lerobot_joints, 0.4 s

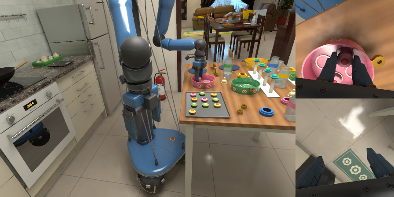R joints 37 29 85 0 -114 -37, 491 -525 201, 0 0 -100, 0 100 0, 94. L joints 5 -27 120 0 -93 -8, 269 231 42, 0 0 -100, 6 100 0, 35. Torso joints 803. Base. Camera 800 -799 519, -63 61 -48, 73 68 -10
{"right_j1.pos": 37.0, "right_j2.pos": 29.2, "right_j3.pos": 84.9, "right_j4.pos": 0.0, "right_j5.pos": -114.1, "right_j6.pos": -37.0, "right_grip.pos": 100, "left_j1.pos": 4.6, "left_j2.pos": -26.6, "left_j3.pos": 119.6, "left_j4.pos": -0.2, "left_j5.pos": -93.2, "left_j6.pos": -8.1, "left_grip.pos": 37, "t1.pos": 803.0, "forward.pos": 0.0, "left.pos": 0.0, "turn_left.pos": 0.0}

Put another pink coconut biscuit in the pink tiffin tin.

{"right_j1.pos": 37.0, "right_j2.pos": 29.2, "right_j3.pos": 84.9, "right_j4.pos": 0.0, "right_j5.pos": -114.1, "right_j6.pos": -37.0, "right_grip.pos": 100, "left_j1.pos": 4.6, "left_j2.pos": -26.3, "left_j3.pos": 115.9, "left_j4.pos": -0.2, "left_j5.pos": -89.8, "left_j6.pos": -8.1, "left_grip.pos": 45, "t1.pos": 803.0, "forward.pos": 0.0, "left.pos": 0.0, "turn_left.pos": 0.0}
